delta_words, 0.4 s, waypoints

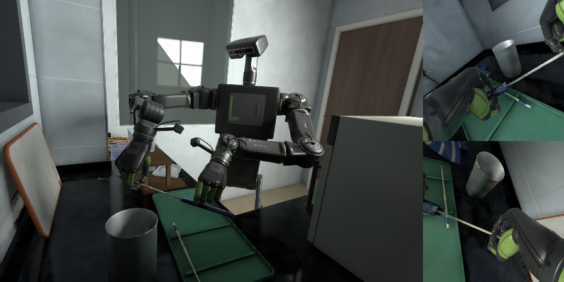R -192 285 571, 1 98 22, -31 21 -93, 0, tips 17 37 106, 19 52 108, 7 45 63, -10 42 56, -22 41 51. L -21 316 535, -29 92 -25, 11 30 95, 9, tips 18 -30 107, 18 -62 108, 6 -45 63, -10 -43 56, -22 -42 51. Base. Camera 1214, 2 23 97, 100 -7 0

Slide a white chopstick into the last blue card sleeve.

R right 41 down 11 near 9 ccw 1 tipright 2t500506498i501494496m500500500r500499501l501499501 L right 0 close 9t499494497i501506497m500500500r500500500l500500500 B500500500
